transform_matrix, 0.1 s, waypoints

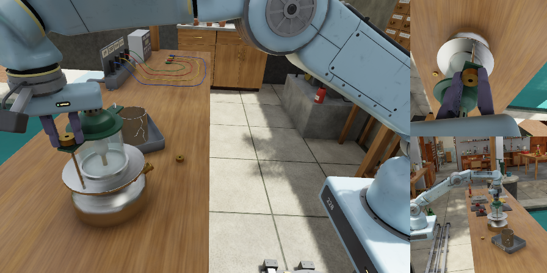R 744 27 233, 0 0 -100, 91 41 0, 23. Base. Camera 504 343 460, -1 -84 -55, -100 -2 5
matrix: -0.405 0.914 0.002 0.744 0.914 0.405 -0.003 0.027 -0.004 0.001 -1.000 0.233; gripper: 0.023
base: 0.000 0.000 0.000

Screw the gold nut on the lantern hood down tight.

matrix: -0.145 0.989 0.008 0.745 0.989 0.145 -0.007 0.021 -0.008 0.007 -1.000 0.233; gripper: 0.014
